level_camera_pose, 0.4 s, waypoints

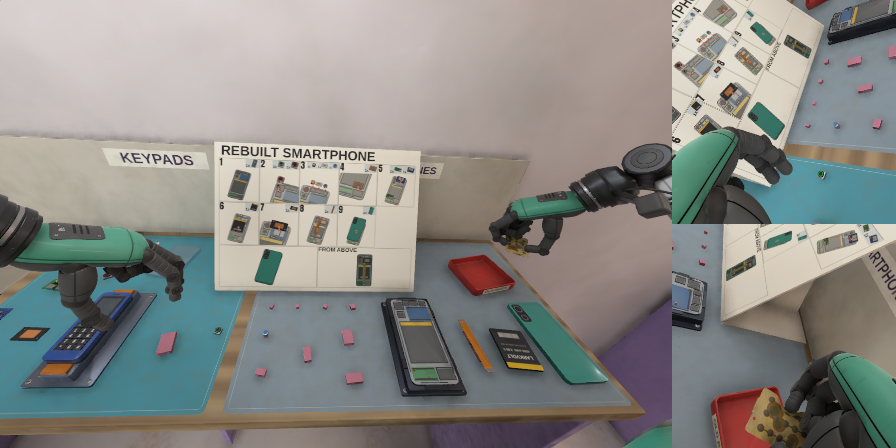R 382 301 392, -1 100 -1, -88 -1 48, 16, tips 17 24 106, 17 66 108, 6 44 72, -10 41 64, -21 40 58. L -244 284 212, 0 100 0, -71 0 -71, 60, tips 15 -9 124, 24 -84 125, 6 -84 125, -10 -40 66, -21 -39 60. Base. Camera 413, 3 55 83, 100 -6 0
R595575348499600499412499548016t500500500i500500500m500500500r500500500l500500500 L439571303500600500429500429060t500500500i500500500m500500500r500500500l500500500 B500500500

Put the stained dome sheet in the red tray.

R595589357500600500412500548015t500501500i500500499r500500499l501500500 L439571303500600501429501430060r499500500
